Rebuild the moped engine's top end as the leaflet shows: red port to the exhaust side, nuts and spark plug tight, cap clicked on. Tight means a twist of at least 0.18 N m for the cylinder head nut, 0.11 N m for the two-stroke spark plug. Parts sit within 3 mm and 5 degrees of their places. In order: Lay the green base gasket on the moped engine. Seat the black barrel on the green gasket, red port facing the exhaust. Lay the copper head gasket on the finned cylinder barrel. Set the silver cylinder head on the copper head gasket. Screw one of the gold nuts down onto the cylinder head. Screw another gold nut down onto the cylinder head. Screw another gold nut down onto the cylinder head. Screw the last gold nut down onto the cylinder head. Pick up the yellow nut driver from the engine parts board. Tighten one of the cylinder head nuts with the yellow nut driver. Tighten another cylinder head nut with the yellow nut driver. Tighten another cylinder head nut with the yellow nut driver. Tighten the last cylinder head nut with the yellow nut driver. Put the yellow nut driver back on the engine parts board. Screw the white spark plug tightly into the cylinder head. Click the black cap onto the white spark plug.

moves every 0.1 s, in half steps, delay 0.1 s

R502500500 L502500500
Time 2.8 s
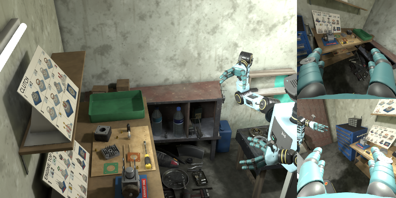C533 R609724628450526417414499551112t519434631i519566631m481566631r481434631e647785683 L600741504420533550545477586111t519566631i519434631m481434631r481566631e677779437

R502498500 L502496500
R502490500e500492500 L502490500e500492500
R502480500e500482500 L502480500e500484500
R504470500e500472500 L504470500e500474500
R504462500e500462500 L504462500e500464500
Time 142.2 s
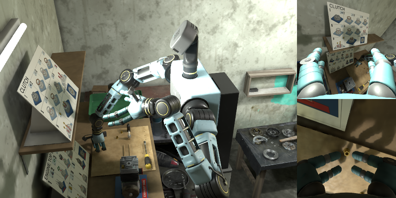C533 R414824606496600498458500591021t519482609i519519609m481518609r481481609e467717632 L465666490418533547541477588111t519566631i519434631m481434631r481566631e545706428

hold
hold
hold
Rt500505500i500495500m500495500r500505500
hold
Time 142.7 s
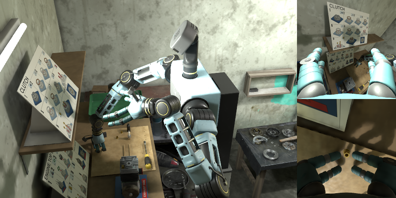C533 R414825606496600498458500591021t519482609i519519609m481518609r481481609e468718631 L465666490418533547541477588111t519566631i519434631m481434631r481566631e545706428

Rt500505500i500495500m500495500r500505500
Rt500505500i500495500m500495500r500505500
Rt500505500i500495500m500495500r500505500
Rt500505500i500495500m500495500r500505500
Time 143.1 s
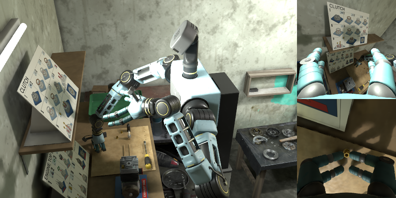C533 R414825606496600498458500591007t519489609i519512610m481511609r481488609e468718631 L465666490418533547541477588111t519566631i519434631m481434631r481566631e545706428

Rt500499500i500500499m500495500r500505500
Rm500495500r500505500
Rt500502499i500498498m500500499r500501499
Rt500504498i500495498m500499498r500502498
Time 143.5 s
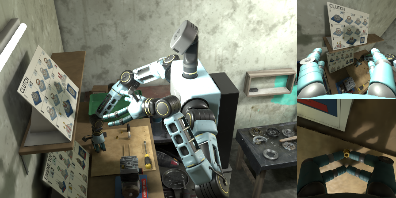C533 R414825606496600498458500591008t519489609i519513609m481507609r481493609e468718631 L465666490418533547541477588111t519566631i519434631m481434631r481566631e545706428

Rt500505498i500494497m500498497r500502497
hold
R504484501500498500500e493484507
R504460501500494500500e491464523
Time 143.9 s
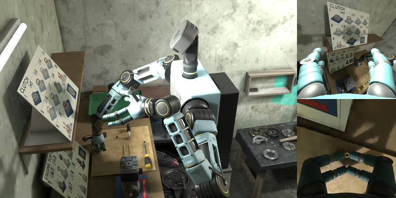C533 R414825606496600498458500591006t519490609i519512610m481507607r481493608e468718631 L465666490418533547541477588111t519566631i519434631m481434631r481566631e545706428

R506428497499480504500e493438548
R514400488495460511500e500422571
R524384472495436523500e510410581
R538376452493416535500
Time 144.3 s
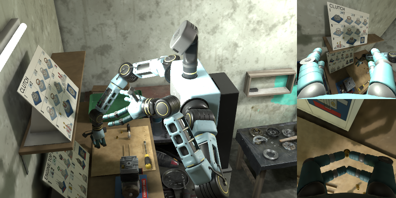C533 R415814605492600496446499584006t519490609i519512610m481507607r481493608e466710638 L465666490418533547541477588111t519566631i519434631m481434631r481566631e545706428

R549378434496400545500
R557388419502390552500e538454569
R560400410510386553500
R559410403518384552500
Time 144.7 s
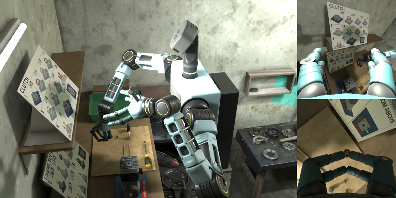C533 R422795594472595486412481544006t519490609i519512610m481507607r481493608e471697651 L465666490418533547541477588111t519566631i519434631m481434631r481566631e545706428

R558418399527382547500
R560426396538382537500
R561432394546382522500e458462446
R561436392552382509500e443444415 Le498500500
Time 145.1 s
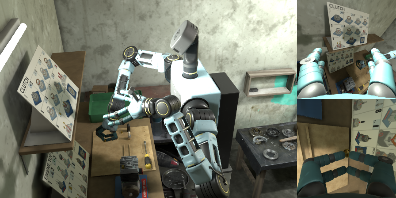C533 R431781578461590478412457479006t519490609i519512610m481507607r481493608e472693653 L465666490418533547541477588111t519566631i519434631m481434631r481566631e545705428

R561440390553382492500
R561444388554384480500
R562448382548386471500
R567452375543388463500
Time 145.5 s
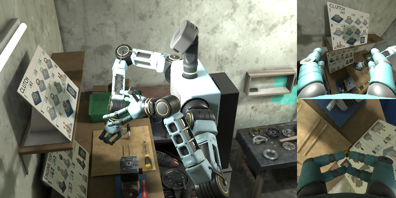C533 R440772560477596486446475419006t519490609i519512610m481507607r481493608e463683637 L465666490418533547541477588111t519566631i519434631m481434631r481566631e545706428

R570464373533398463500
R568480381523412466500
R557504405513434476500
R539528438506454485500
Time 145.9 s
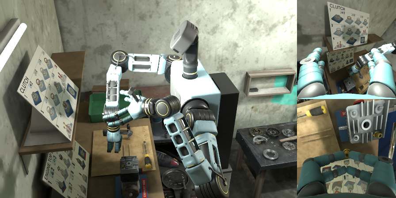C533 R451767540500600499495499400006t519490609i519512610m481507607r481493608e458681614 L465667490418533547541477588111t519566631i519434631m481434631r481566631e545706428

R522536471501474494500
R511526490
R504512499
hold
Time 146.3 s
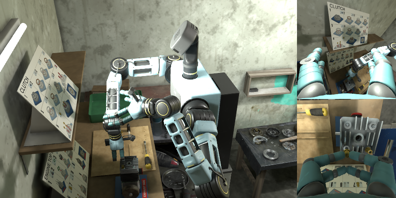C533 R455772534505600501511500401006t519490609i519512610m481507607r481493608e457686604 L465666490418533547541477588111t519566631i519434631m481434631r481566631e545705428

hold
hold
R501508504e501496494
R499516504e499504496
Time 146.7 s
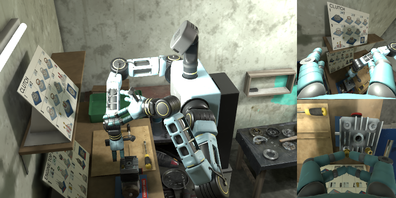C533 R455772534505600501511500401006t519490609i519512610m481507607r481493608e457686604 L465666490418533547541477588111t519566631i519434631m481434631r481566631e545706428

R499520504e503510493
R499520504e501512496
R501516504
hold
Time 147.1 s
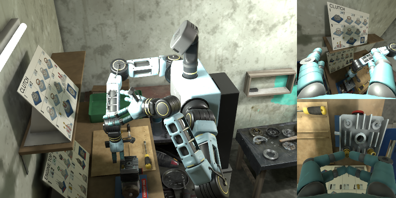C533 R454776534505600501511500401006t519490609i519512610m481507607r481493608e457687603 L465666490418533547541477588111t519566631i519434631m481434631r481566631e545706428

R502502502
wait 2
Rt500502499i500498499m500499500
Rt500501500i500501500m500499500r500499500
Rt500498500i500502500m500502500r500498500
Rt500496500i500504500m500505500r500496500
Rt500494499i500506499m500508500r500493500
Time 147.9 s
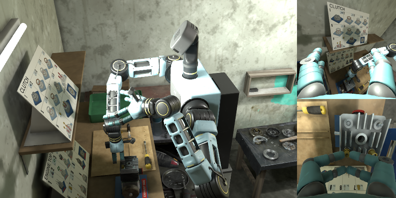C533 R455776535505600501511500401008t519489610i519513610m481507608r481492608e458688603 L465666490418533547541477588111t519566631i519434631m481434631r481566631e545706428

Rt500494500i500504500m500507501r500493501
Rt500497500i500501500m500505501
Ri500499500
R503490504500492500500
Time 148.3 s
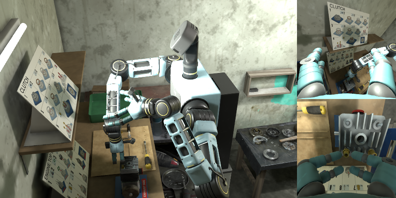C533 R455776534505600501511500401018t519483609i519517609m481514608r481486608e458688603 L465666490418533547541477588111t519566631i519434631m481434631r481566631e545706428

R502474502500482502500t500501500
R504466501499456504500
R510470499497426505500
R514480498497398507500e500490500
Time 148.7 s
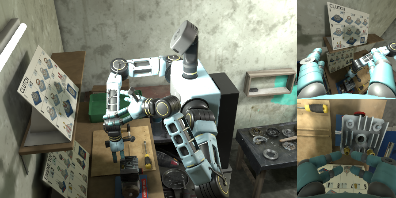C533 R455773534504600501520500402016t519484609i519516609m481515609r481485609e457686603 L465666490418533547541477588111t519566631i519434631m481434631r481566631e545706428

R518488495495378507500e501488494
R517494493495368507500
R519498493493362505500
R518500495491362505500
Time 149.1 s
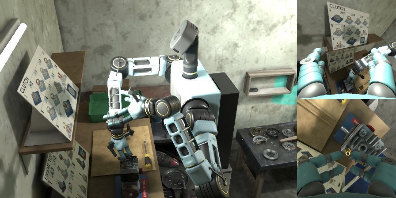C533 R457771533500600500574500432016t519484609i519516609m481515609r481485609e458684604 L465667490418533547541477588111t519566631i519434631m481434631r481566631e545706428

R518500495490360503500e499504508
R518500495490366501500e499502508
R518502495492376499500
R516502496492392499500
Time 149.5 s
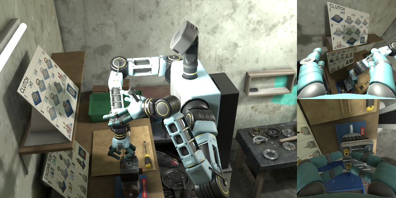C533 R459771532500600495600500503016t519484609i519516609m481516609r481485609e457685605 L465666490418533547541477588111t519566631i519434631m481434631r481566631e545705428

R514502496494412499500
R512502498496438499500
R510500499498464498500
R506500501
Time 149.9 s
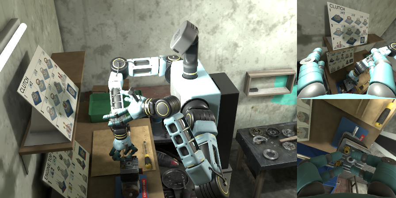C533 R461771531505600492584500554016t519484609i519516609m481516609r481485609e457687606 L465666490418533547541477588111t519566631i519434631m481434631r481566631e545706428

hold
hold
hold
hold
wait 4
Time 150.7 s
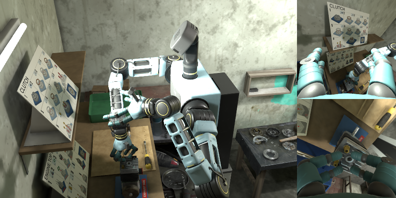C533 R462772531506600492580500560016t519484609i519516609m481515609r481485609e457687606 L465666490418533547541477588111t519566631i519434631m481434631r481566631e545706428

R503498504t500501499i500498499m500499500r500501500
Rt500503498i500496497m500496498r500504498
R503504504t500501499i500498499m500499499r500501499
R503514504t500500501i500500501m500500501r500500501
R503518504
R503514504
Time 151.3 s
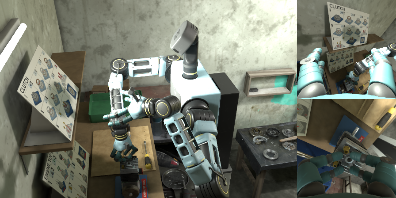C533 R462773531506600492580500560013t519486609i519514608m481514608r481486608e457688606 L465666490418533547541477588111t519566631i519434631m481434631r481566631e545706428

hold
R502502502
hold
hold
Rt500505500i500495500m500495500r500505500
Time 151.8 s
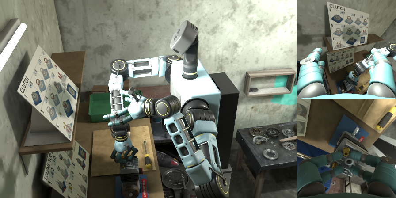C533 R462774531506600492580500560014t519485609i519515609m481515609r481486609e457689606 L465666490418533547541477588111t519566631i519434631m481434631r481566631e545706428

hold
Rt500505500i500495500m500495500r500505500
Rt500500499i500495500m500495500r500505500
Ri500500499m500495500r500505500
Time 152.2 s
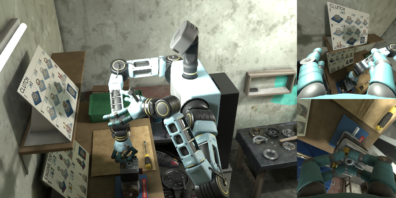C533 R462774531506600492580500560005t519490610i519510609m481510609r481490609e457689605 L465666490418533547541477588111t519566631i519434631m481434631r481566631e545706428

Rm500495500r500505500
Rt500504498i500496497m500497497r500503497
hold
R498500500500526500500i500495498
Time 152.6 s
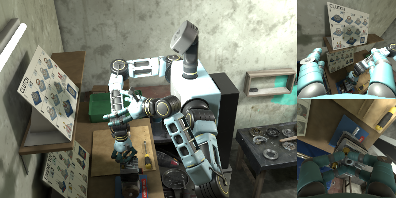C533 R462774531506600492580500560003t519490608i519509608m481506609r481494609e457689605 L465666490418533547541477588111t519566631i519434631m481434631r481566631e545706428

R492500497500570500500e499492496
R483502494500612500500t500502499i500496498m500497498r500503498e499492492
R479502497500636500500t500503499e499492494
R478502501500646500500i500495497m500496497r500504497e499496496
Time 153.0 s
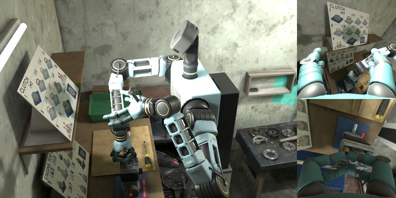C533 R460774530502600491599500515001t519491608i519508608m481506608r481494608e457687605 L465666490418532547541477588111t519566631i519434631m481434631r481566631e545706428

R477502505500650500500e500498498
R479502511498652500500t500504498i500494496m500495496r500505496e500498498
R482502517498650502500e500498498
R485502520500650502500t500505497i500492495m500494496r500506496e501498494
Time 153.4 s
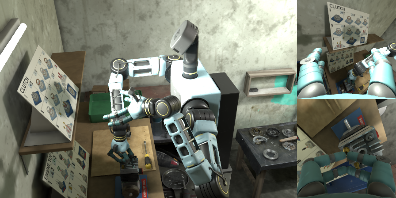C533 R456774531495600492583500445001t519491608i519508608m481506607r481494607e457687604 L465666490418533547541477588111t519566631i519434631m481434631r481566631e545706428

R489502524500650500500e500502498
R494502525500650500500i500491494m500493495r500507495e500504500
R500502526500650502500t500506496e500506500
R504502528500650502500i500490493m500492494r500508494e498508498
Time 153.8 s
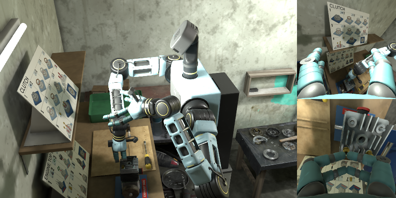C533 R454774535491600500505500400001t519491608i519508608m481506607r481495607e457687604 L465666490418533547541477588111t519566631i519434631m481434631r481566631e545706428

R510502527500652502500e500506498
R516502524500652500500t500507495i500489492m500491493r500509493e500508500
R519502521500650500500e500508498
R523502517500650500500e500510500
